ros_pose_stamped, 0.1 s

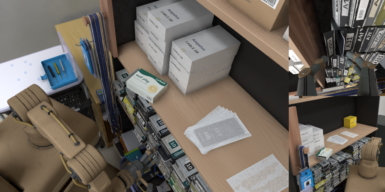R 225 -301 217, 96 -25 -13, -13 3 -99, 43, tips 0 -29 122, 10 28 123, -10 28 123. Camera -132 -469 1029, 54 32 -78, 51 -86 0
pose: {position: {x: 0.2249, y: -0.3008, z: 0.2171}, orientation: {x: -0.461, y: 0.596, z: -0.520, w: 0.403}}
gripper: {position: 0.0426}
thumb: {thumb_x: 0.0000, thumb_y: -0.0289, thumb_z: 0.1220}
index: {index_x: 0.0097, index_y: 0.0282, index_z: 0.1228}
middle: {middle_x: -0.0097, middle_y: 0.0278, middle_z: 0.1228}

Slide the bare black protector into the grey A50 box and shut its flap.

pose: {position: {x: 0.2318, y: -0.3021, z: 0.2229}, orientation: {x: -0.465, y: 0.607, z: -0.511, w: 0.393}}
gripper: {position: 0.0449}
thumb: {thumb_x: 0.0000, thumb_y: -0.0296, thumb_z: 0.1219}
index: {index_x: 0.0097, index_y: 0.0294, index_z: 0.1227}
middle: {middle_x: -0.0097, middle_y: 0.0289, middle_z: 0.1227}
